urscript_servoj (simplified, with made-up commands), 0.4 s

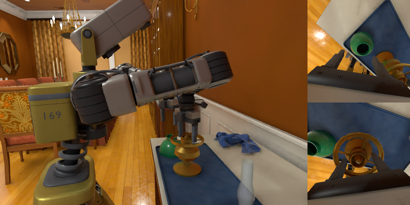R joints 102 7 -109 90 -78 74 -115, 416 27 921, 0 0 -100, 24 -97 0, 74. L joints 108 53 -114 109 -83 78 -107, 422 234 938, 0 -1 -100, 34 -94 1, 84. Torso joints 398. Base. Camera 38 -652 1217, 32 93 -18, 94 -33 -4
right: servoj([1.7801, 0.1240, -1.8939, 1.5639, -1.3545, 1.2852, -2.0135])
right: rq_move(84)
left: servoj([1.8849, 0.9273, -1.9821, 1.9100, -1.4442, 1.3559, -1.8615])
left: rq_move(61)
set_torso([0.398])
set_base([0.000, 0.000, 0.0000])

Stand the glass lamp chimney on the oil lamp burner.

right: servoj([1.8468, 0.1812, -1.8408, 1.5921, -1.3007, 1.3569, -2.0437])
right: rq_move(116)
left: servoj([1.8849, 0.9256, -1.9819, 1.9093, -1.4439, 1.3563, -1.8605])
